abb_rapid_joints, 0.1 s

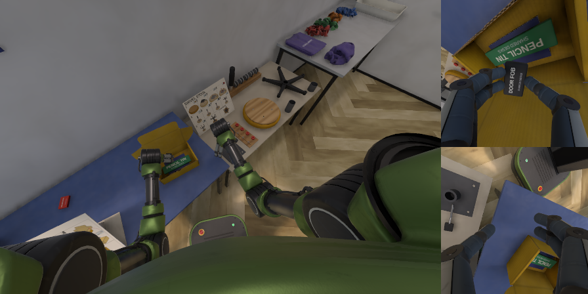R joints -16 10 91 -18 -84 -135, 519 -102 132, -23 13 -97, -84 48 26, 59, tips 0 -39 145, 12 38 147, -12 38 147. L joints -1 -4 103 -21 -73 -95, 533 207 125, 32 -34 -89, 31 92 -24, 28, tips 0 23 145, 12 -22 146, -12 -22 146. Torso joints 737. Base. Camera 98 -13 945, 48 -10 -87, -20 -98 0
T_ROB_R: MoveAbsJ [-16.1,10.1,91.2,-17.7,-83.8,-134.7], vmax, fine, tool0;
T_ROB_R: g_MoveTo 59.4;
T_ROB_R: Set_thumb [0.0,-38.7,145.2];
T_ROB_R: Set_index [11.5,37.7,146.7];
T_ROB_R: Set_middle [-11.5,37.9,146.5];
T_ROB_L: MoveAbsJ [-0.6,-3.5,102.9,-20.7,-72.6,-95.4], vmax, fine, tool0;
T_ROB_L: g_MoveTo 28.3;
T_ROB_L: Set_thumb [0.0,23.5,144.7];
T_ROB_L: Set_index [11.5,-21.9,146.1];
T_ROB_L: Set_middle [-11.5,-22.1,146.2];
Set_torso [736.6];
Set_base [0.0,0.0,0.0];

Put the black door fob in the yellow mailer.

T_ROB_R: g_MoveTo 60.1;
T_ROB_R: Set_thumb [0.0,-39.0,145.2];
T_ROB_R: Set_index [11.5,38.0,146.7];
T_ROB_R: Set_middle [-11.5,38.5,146.5];
T_ROB_L: MoveAbsJ [-7.1,-0.3,99.8,-23.8,-68.8,-113.5], vmax, fine, tool0;
T_ROB_L: g_MoveTo 13.4;
T_ROB_L: Set_thumb [0.0,10.1,140.6];
T_ROB_L: Set_index [11.5,-10.1,142.1];
T_ROB_L: Set_middle [-11.5,-9.8,142.2];
Set_base [-0.2,0.1,0.0];
